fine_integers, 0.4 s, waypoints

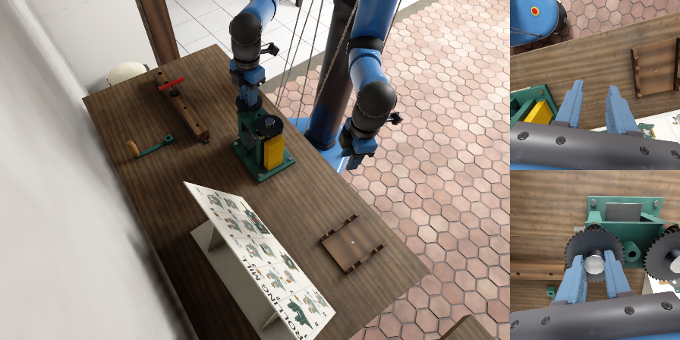R 447 141 211, 1 0 -100, -19 98 0, 27. L 336 470 190, 0 0 -100, 42 91 0, 33. Base. Camera 795 718 880, -28 -45 -85, -83 55 -1
44661,14055,21126,-3024,31191,32,2704,33554,47005,19040,6815,30644,1,3269,0,0,0

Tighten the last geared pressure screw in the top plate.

44206,13928,21082,11378,29338,-26,4,33423,47003,19089,6813,30630,8,3214,-9,5,3
